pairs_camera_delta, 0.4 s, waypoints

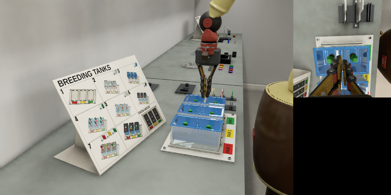R 240 -20 1104, 1 94 33, 95 9 -29, 2. Base. Camera 479, -1 -94 -34

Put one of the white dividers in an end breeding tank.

position x=+0 y=+4 z=+1 rotation rx=+0.0 ry=+0.0 rz=-0.1 grip=-2 | base forward=+0 left=+0 turn_left=+0.0
